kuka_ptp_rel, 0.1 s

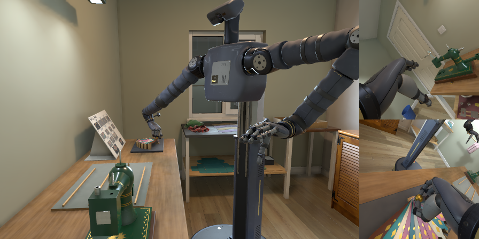R joints 31 43 114 38 -59 -108 163, 127 -654 51, 0 0 -100, -17 99 0, 7, tips 18 31 106, 19 62 107, 7 45 62, -10 43 56, -22 42 51. L joints -14 98 -65 132 -77 -77 145, 337 379 252, 72 0 -70, -70 0 -72, 96, tips 15 12 123, 21 -106 124, 4 -106 125, -13 -107 122, -28 -104 102. Torso joints 811. Base. Camera 900 829 459, -54 -83 -16, -83 55 -1

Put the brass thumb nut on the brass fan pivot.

R: PTP_REL {A1 -0.02, A2 0.02, A3 0.01, A4 -0.06, A5 0.01, A6 0.01, A7 0.03}
R: GRIP(0.0)
R: SET_thumb({thumb_x -0.2, thumb_y -2.4, thumb_z 1.4})
R: SET_index({index_x -0.6, index_y 3.8, index_z 2.0})
